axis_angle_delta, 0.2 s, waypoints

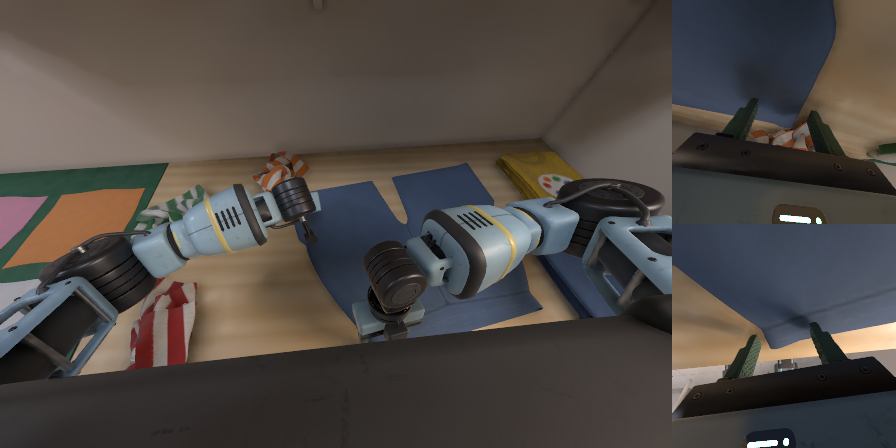R 252 -109 802, -25 -4 -97, 15 -99 0, 69. L 603 60 801, 56 7 -82, -13 99 0, 69. Base. Head -6 54. Camera 186 -7 1301, 58 -6 -81, -10 -100 0

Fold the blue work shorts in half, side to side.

right position: -0.2 0.0 -0.8; rotation: -0.39 0.03 0.92 0.3
left position: 0.2 -0.2 -1.0; rotation: -0.25 0.92 0.32 0.2
base: 0.0 0.0 0.0
